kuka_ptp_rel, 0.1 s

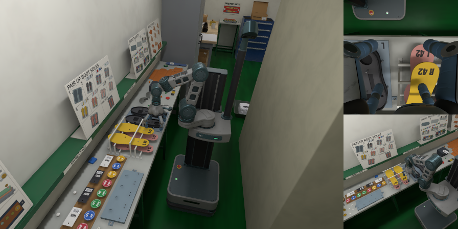R joints 52 25 -19 142 0 56 -33, 207 -338 959, 0 -1 -100, 71 -70 1, 121, tips 0 -70 157, 70 0 157, 0 70 157, -70 0 157. Torso joints 577. Base. Camera 1372 -45 1855, -82 -13 -56, -19 98 5

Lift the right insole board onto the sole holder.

PTP_REL {A1 -3.58, A2 -0.84, A3 1.91, A4 -1.78, A5 0.06, A6 -0.16, A7 4.37}
GRIP(121.4)
